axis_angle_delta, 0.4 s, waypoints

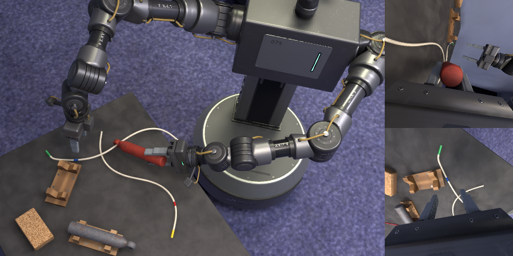R 531 -591 110, 15 -1 -99, -99 3 -15, 54. L 524 -372 87, 5 -94 -33, -14 -33 93, 35. Camera 1231 -226 1524, -50 -2 -86, -19 98 8

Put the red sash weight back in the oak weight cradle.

right position: -2.6 12.3 0.8; rotation: 0.91 -0.10 -0.40 29.8
left position: -0.1 0.1 0.3; rotation: -0.98 0.18 0.03 1.1; gripper: 0.0
